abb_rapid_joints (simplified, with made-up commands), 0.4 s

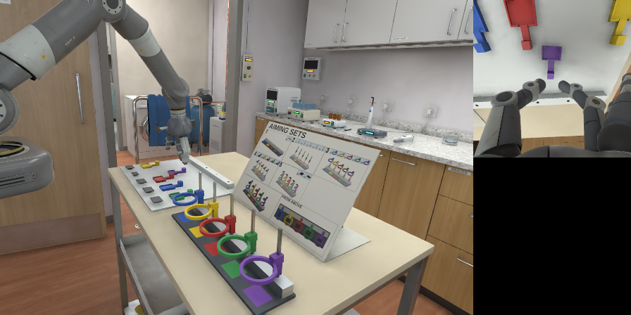R joints 1 42 13 94 -28 47 -61, 674 82 75, 11 -1 -99, 36 93 3, 24, tips 0 -25 175, 30 125 157, 0 22 178, -30 125 157. Torso joints 785. Base. Camera -36 -833 431, 72 63 -29, 67 -74 5
MoveAbsJ [1.2,41.5,13.0,93.8,-28.1,47.0,-61.5], v10, fine, tool0;
g_MoveTo 23.7;
Set_thumb [0.0,-24.6,175.4];
Set_index [30.3,124.8,156.6];
Set_middle [0.0,22.4,177.6];
Set_ring [-30.3,124.5,157.1];
Set_torso [785.1];
Set_base [0.0,0.0,0.0];

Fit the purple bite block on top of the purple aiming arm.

MoveAbsJ [1.2,41.9,12.9,93.7,-28.2,46.5,-61.3], v20, fine, tool0;
g_MoveTo 23.9;
Set_thumb [0.0,-24.2,175.3];
Set_index [30.3,124.9,156.9];
Set_middle [0.0,21.9,177.6];
Set_ring [-30.3,124.2,157.4];
Set_base [0.1,0.0,0.0];
